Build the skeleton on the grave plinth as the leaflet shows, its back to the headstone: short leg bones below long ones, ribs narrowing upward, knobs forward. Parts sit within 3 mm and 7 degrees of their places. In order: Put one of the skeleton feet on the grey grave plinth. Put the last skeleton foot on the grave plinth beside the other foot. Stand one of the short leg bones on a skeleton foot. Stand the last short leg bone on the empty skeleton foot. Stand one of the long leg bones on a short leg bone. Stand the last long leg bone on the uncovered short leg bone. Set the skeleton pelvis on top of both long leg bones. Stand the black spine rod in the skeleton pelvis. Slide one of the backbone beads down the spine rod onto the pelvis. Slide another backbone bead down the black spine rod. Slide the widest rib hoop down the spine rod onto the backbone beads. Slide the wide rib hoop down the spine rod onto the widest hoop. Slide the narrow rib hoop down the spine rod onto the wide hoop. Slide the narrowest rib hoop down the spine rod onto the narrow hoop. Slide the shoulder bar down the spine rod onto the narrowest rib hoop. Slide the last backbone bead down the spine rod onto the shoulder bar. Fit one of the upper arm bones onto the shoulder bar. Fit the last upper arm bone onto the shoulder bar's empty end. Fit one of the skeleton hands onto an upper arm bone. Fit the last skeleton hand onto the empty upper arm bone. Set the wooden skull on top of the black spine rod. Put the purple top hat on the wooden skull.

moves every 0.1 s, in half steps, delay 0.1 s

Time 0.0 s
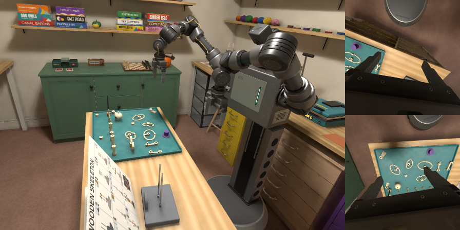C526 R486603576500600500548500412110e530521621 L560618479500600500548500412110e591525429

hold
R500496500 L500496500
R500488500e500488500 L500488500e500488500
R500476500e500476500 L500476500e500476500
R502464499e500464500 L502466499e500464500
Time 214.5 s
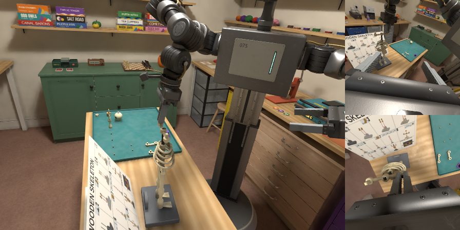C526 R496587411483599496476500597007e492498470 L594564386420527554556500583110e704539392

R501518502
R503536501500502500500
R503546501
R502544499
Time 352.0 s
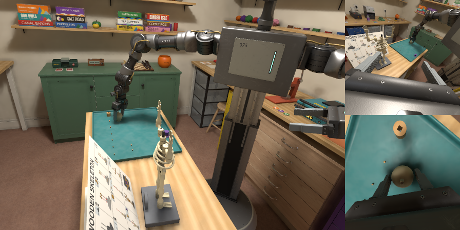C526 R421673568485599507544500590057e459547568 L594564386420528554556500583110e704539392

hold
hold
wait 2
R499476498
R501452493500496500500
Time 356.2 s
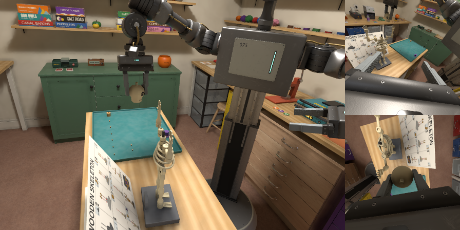C526 R476566418507599485407500463053e474495492 L594564386420528554556500583110e704539392

R572476454498462501500
R584496467500462500500
R580534479500466500500
R565566488500476500500
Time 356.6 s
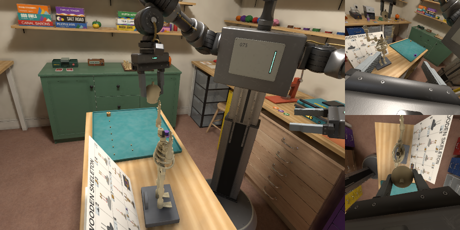C526 R491563409510599487421500439053e484491481 L594564386420528554556500583110e704539392

R537578494499486498500
R513572499499494498500
R501550502
R499528503
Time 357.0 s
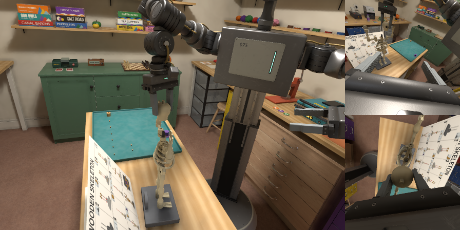C526 R498579407512599488427500432053e483499477 L594564386420528554556499583110e704539392

R501512502
R503506501
hold
hold
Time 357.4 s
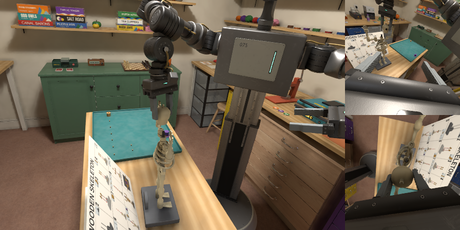C526 R498581408511599487426500432053e481501477 L594564386420528554556500583110e704539392

R498500501
R498500501
hold
hold
R504500485500502500500
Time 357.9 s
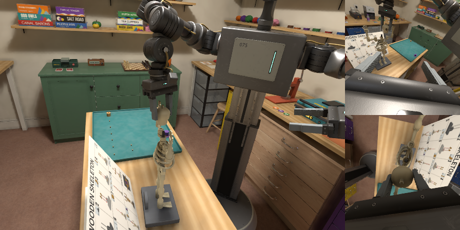C526 R498581408512599487426500432053e481501477 L594564386420528554556500583110e704539392

R506502469500504500500
R508504459500504500500
R509506461500504500500
R506510475
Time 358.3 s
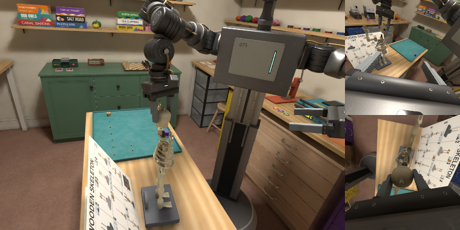C526 R499582402512599487425500434053e485502473 L594564386420528554556500583110e704539392

R502514490
R500516500
R499514503
hold
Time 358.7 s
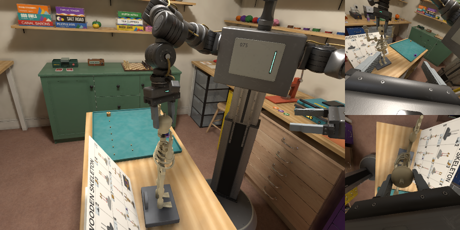C526 R500585399511599487424500435053e488504469 L594564386420527554556500583110e704539392

hold
hold
hold
hold
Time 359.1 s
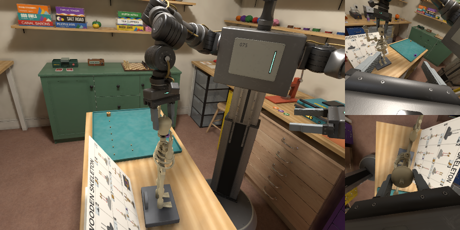C526 R500586399511599487424500435053e487505469 L594564386420528554556500583110e704539392

R500510500
R501518502
R503520501
R502512499
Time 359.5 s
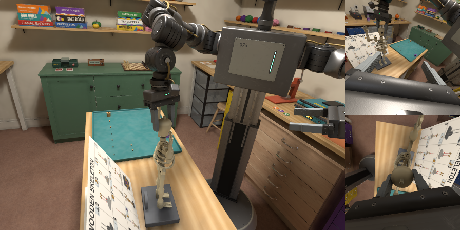C526 R500588399511599487424500435053e487506469 L594564386420528554556500583110e704539392

R500506500
hold
R501500502
hold
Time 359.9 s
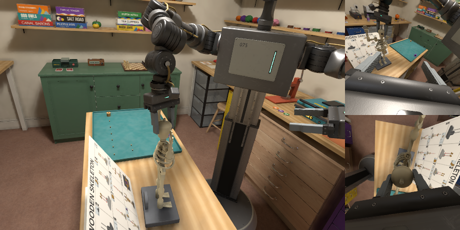C526 R500589399511599487424500435053e487507469 L594564386420528554556500583110e704539392

hold
hold
R500500500500500500510
R500500500500500500509
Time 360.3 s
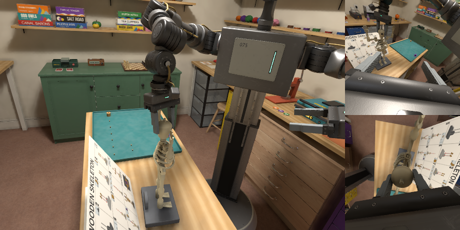C526 R500589399511599487424500435053e487507469 L594564386420528554556500583110e704539392

hold
hold
R500488500
R500466500
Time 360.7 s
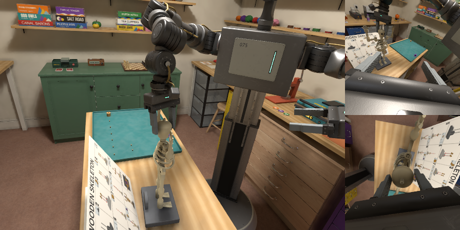C526 R500589399511599487424500435062e487507469 L594564386420528554556500583110e704539392

R501436502
R502408504
R503394512500502500500
R505392526500504500500e515428528
